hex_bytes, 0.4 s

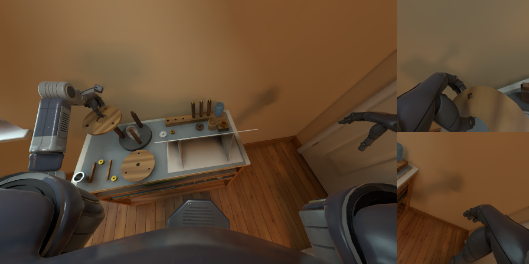R 583 422 269, 0 100 0, 3 0 100, 96, tips 15 -12 123, 21 106 124, 4 106 125, -13 107 122, -28 104 102. L -492 499 461, 0 100 0, 38 0 -92, 56, tips 15 -11 124, 24 -82 125, 7 -82 125, -10 -42 56, -22 -42 51. Base. Head 2 57. Camera 724, 0 84 55, 100 0 0

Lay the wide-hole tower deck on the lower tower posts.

800800800800800800000800800800800800800800800800800800800800800800B2F88B84F8067FBB7D931800800800800800800800800800800800800800800800800800800800800
